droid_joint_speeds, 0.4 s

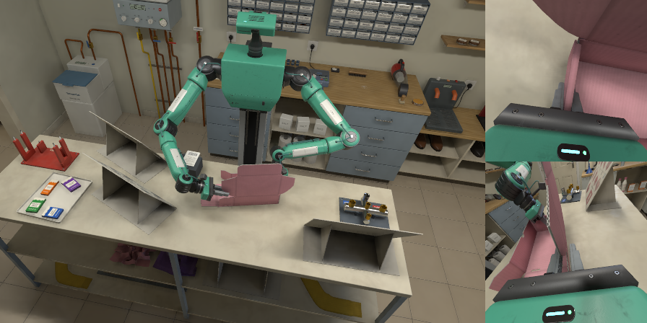R joints 52 27 -61 68 -54 69 -86, 637 -38 123, -22 91 -35, 97 22 -2, 16. L joints 48 47 -83 120 28 -83 90, 498 204 24, 41 10 -91, 25 -97 0, 9. Torso joints 746. Base. Camera 1627 156 1308, -71 -9 -70, -16 99 4

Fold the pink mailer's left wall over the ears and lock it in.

[0.01, -0.02, 0.02, -0.02, -0.03, -0.10, 0.03, 1.00, -0.02, 0.35, 0.04, 0.03, 0.07, 0.32, -0.27, 0.96, 0.000, 0.000, 0.000, 0.000]
